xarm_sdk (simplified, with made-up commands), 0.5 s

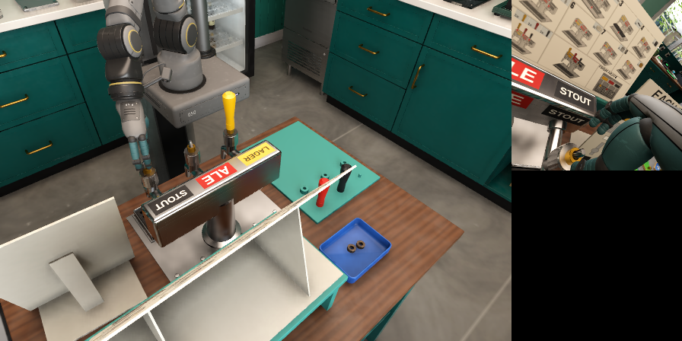R 422 -291 261, 0 0 -100, 87 -50 0, 45, tips 13 11 105, 20 68 105, 5 69 105. Base. Camera 968 -458 747, -54 46 -71, 63 77 2
arm.set_servo_cartesian([422.0, -290.7, 261.2, 179.9, -0.2, 60.2])
arm.set_gripper_position(472)
arm.move_thumb(12.6, 11.1, 104.8)
arm.move_index(20.4, 67.9, 105.3)
arm.move_middle(4.9, 68.9, 105.1)
base.move(0.0, 0.0, 0.0)

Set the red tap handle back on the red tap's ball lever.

arm.set_servo_cartesian([498.2, -196.2, 275.2, 179.9, -0.2, 67.6])
arm.set_gripper_position(457)
arm.move_thumb(12.8, 10.8, 105.0)
arm.move_index(20.4, 67.6, 105.3)
arm.move_middle(5.8, 67.1, 104.8)
base.move(0.1, 0.0, 0.0)
